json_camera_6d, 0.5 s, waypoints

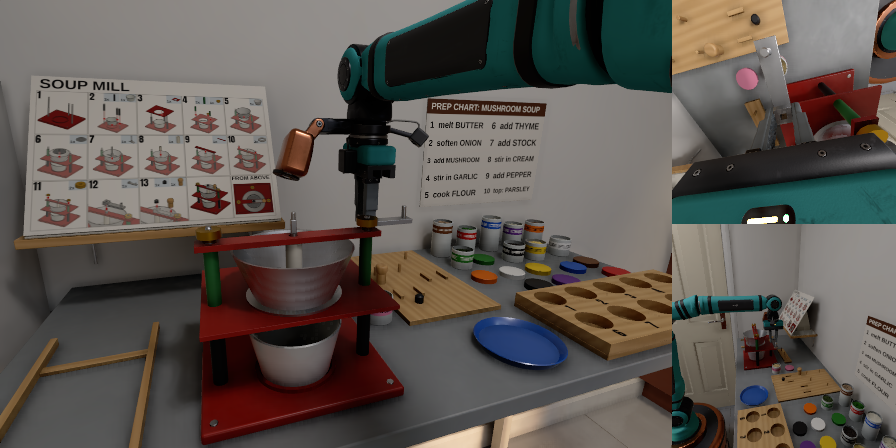R 50 -12 611, -1 96 27, 32 26 -91, 22. Base. Camera 353, 1 -97 -26
{"arm": {"position": [0.050, -0.012, 0.611], "rotation": [0.947, -0.075, 0.312, 0.320, 0.256, -0.912], "gripper": 0.022}, "base": [0.000, 0.000, 0.000]}

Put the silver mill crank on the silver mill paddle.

{"arm": {"position": [-0.057, -0.056, 0.455], "rotation": [0.944, -0.073, 0.321, 0.329, 0.249, -0.911], "gripper": 0.000}, "base": [0.000, 0.000, 0.000]}
